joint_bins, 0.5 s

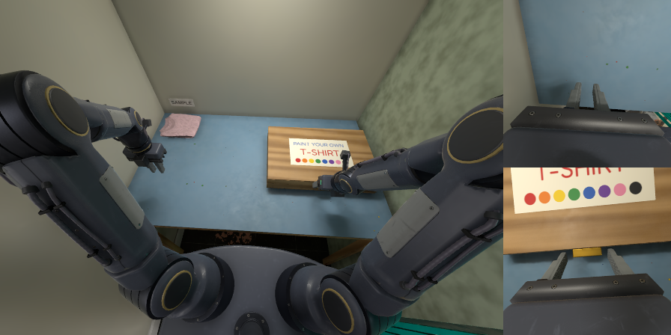R joints -22 25 -34 131 -47 1 34, 422 -248 78, 42 1 -91, 3 -100 0, 78. L joints -16 22 -47 105 -3 51 -24, 400 383 142, 0 0 -100, 3 -100 0, 22. Torso joints 466. Base. Head 5 55. Camera 45 7 708, 57 5 -82, 9 -100 0

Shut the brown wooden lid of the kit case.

143 75 167 129 152 191 98 181 128 128 128 128 128 128 128 52 128 128 128 128 128 128
